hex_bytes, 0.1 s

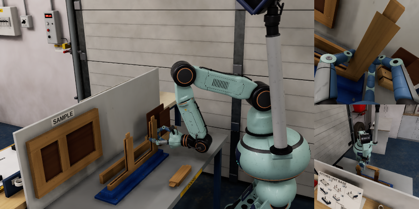R -38 722 1560, -90 4 43, 43 2 90, 32, tips 0 -36 146, 9 17 140, -2 17 138. Base. Camera 839, -1 33 94, 100 4 0

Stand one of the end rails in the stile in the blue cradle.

7D3802803800800800E10800800800800800800800800800800800800
